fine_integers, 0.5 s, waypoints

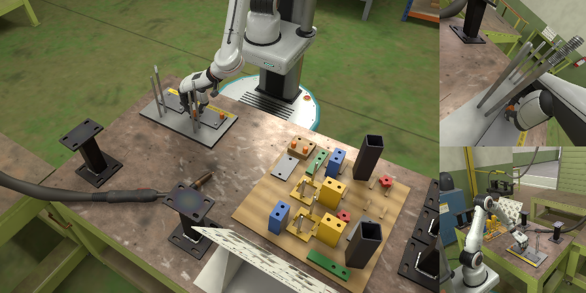R 575 -8 45, 1 -5 -100, 27 -96 5, 2, tips 22 50 176, 23 82 177, 9 64 89, -14 61 80, -31 59 72. Base. Camera 1315 675 981, -52 -40 -76, -56 82 -5
57457,-836,4538,30624,4142,34,182,2241,4997,17564,2335,8210,17741,937,6409,8943,-1446,6097,7954,-3114,5940,7247,0,0,0

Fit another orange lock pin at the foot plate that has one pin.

57426,-909,4284,30610,4166,-47,880,2301,4313,17574,2276,8857,17769,935,6311,9140,-1458,5970,8140,-3028,5835,7401,6,3,-1
